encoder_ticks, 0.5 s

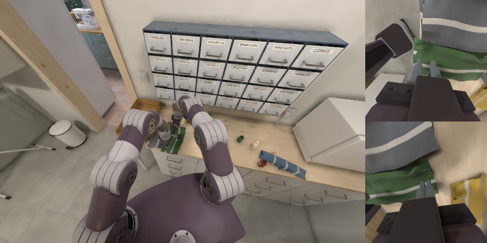R joints 1 53 34 51 3 39 -54, 566 -189 48, 5 3 -100, 78 -63 2, 4. L joints -34 56 12 85 5 27 82, 427 -70 48, -2 -3 -100, 78 -62 0, 22. Torso joints 809. Base. Head -20 52. Camera 15 -27 828, 58 -21 -78, -34 -94 0
2055,2649,2439,2628,2077,2493,1435,4,1659,2685,2187,3010,2101,2355,2976,22,809,0,0,2048,1820,2634

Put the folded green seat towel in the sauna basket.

2047,2601,2465,2666,2015,2449,1694,15,1630,2669,2188,3015,2041,2363,2853,26,809,0,0,2048,1820,2634
